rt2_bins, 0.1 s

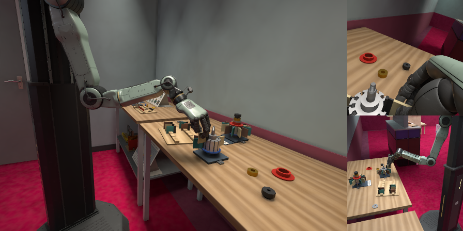R 554 362 126, 19 31 -93, 96 -25 11, 0, tips 19 45 148, 30 65 150, 8 65 149, -13 52 67. Base. Camera 923 -235 372, -66 71 -24, 73 69 6

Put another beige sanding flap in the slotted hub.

0 128 128 120 128 128 128 255 128 128 128 128 128 128 128 128 128 128 128 128 128 128 128
